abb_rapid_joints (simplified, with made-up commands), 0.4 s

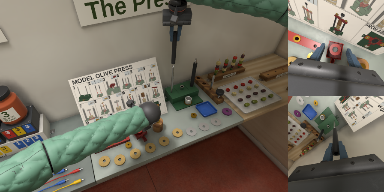R joints 123 24 -102 76 -71 97 -106, 877 -85 372, 15 -7 -99, 40 91 0, 18. L joints 114 46 -113 124 69 -75 -88, 732 170 58, 49 9 -87, 19 -98 0, 68. Torso joints 562. Base. Camera 238 300 725, 69 -24 -69, -38 -92 -6
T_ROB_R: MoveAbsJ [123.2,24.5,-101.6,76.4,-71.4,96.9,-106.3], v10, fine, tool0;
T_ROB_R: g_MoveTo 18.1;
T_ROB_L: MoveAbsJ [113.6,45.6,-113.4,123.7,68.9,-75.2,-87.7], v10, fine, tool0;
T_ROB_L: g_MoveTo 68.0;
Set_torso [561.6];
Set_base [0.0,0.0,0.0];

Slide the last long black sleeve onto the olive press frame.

T_ROB_R: MoveAbsJ [123.2,24.7,-101.6,76.4,-71.5,96.9,-106.5], v10, fine, tool0;
T_ROB_R: g_MoveTo 10.1;
T_ROB_L: MoveAbsJ [113.5,45.4,-113.3,123.6,69.0,-75.2,-87.6], v10, fine, tool0;
Set_base [0.0,-0.1,0.0];
